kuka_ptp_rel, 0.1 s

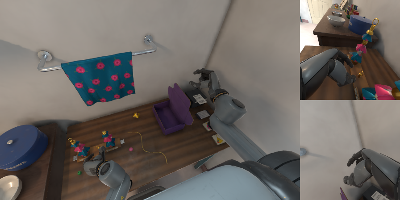R joints -36 39 8 134 -29 -24 121, 483 -381 1132, 85 32 -43, 50 -75 43, 19, tips 17 22 123, 26 71 125, 6 44 75, -13 41 67. L joints -25 11 -42 106 -58 -77 162, 402 171 837, 74 -7 -67, 8 -98 19, 13, tips 17 -25 123, 25 -65 124, 6 -44 75, -13 -40 67. Torso joints 740. Base. Camera 124 -27 1492, 62 -22 -75, -33 -94 0

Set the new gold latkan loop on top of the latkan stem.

R: GRIP(19.3)
L: PTP_REL {A1 0.72, A2 -0.29, A3 0.27, A4 -1.17, A5 0.21, A6 0.34, A7 0.32}
L: GRIP(13.7)
